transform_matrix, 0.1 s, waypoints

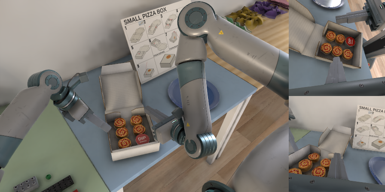R 498 32 822, 94 4 -34, 4 -100 0, 0. L 519 194 808, -26 -49 -83, -95 -4 32, 0. Base. Camera 71 332 1421, 59 -39 -71, -54 -84 1
right matrix: 0.337 0.041 0.941 0.498 0.017 -0.999 0.038 0.032 0.941 0.003 -0.337 0.822; gripper: 0.000
left matrix: 0.184 -0.948 -0.258 0.519 -0.872 -0.036 -0.489 0.194 0.454 0.315 -0.833 0.808; gripper: 0.000
base: 0.000 0.000 0.000

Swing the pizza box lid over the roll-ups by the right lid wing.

right matrix: 0.337 0.041 0.941 0.498 0.017 -0.999 0.038 0.033 0.941 0.003 -0.337 0.821; gripper: 0.040
left matrix: 0.190 -0.949 -0.253 0.519 -0.872 -0.045 -0.488 0.194 0.451 0.313 -0.836 0.807
base: 0.000 0.000 0.001
